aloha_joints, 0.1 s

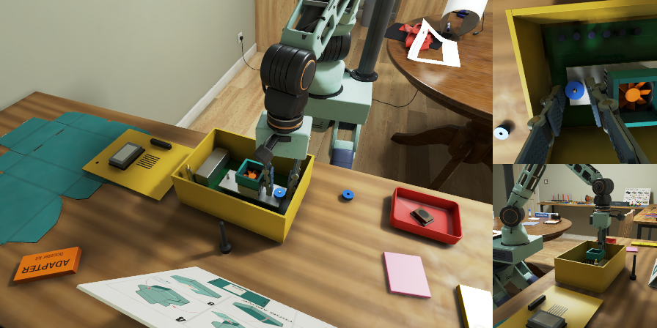R joints -25 26 -35 104 18 55 159, 504 -20 62, 1 0 -100, 6 -100 0, 32. Torso joints 229. Base. Camera 905 56 545, -66 -25 -71, -32 95 -4
[-0.433, 0.460, -0.604, 1.812, 0.318, 0.959, 2.776, 0.23, 0.229, 0.000, 0.000, 0.000]

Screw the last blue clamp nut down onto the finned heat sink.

[-0.443, 0.438, -0.615, 1.796, 0.302, 0.992, 2.788, 0.23, 0.229, 0.000, 0.000, 0.000]
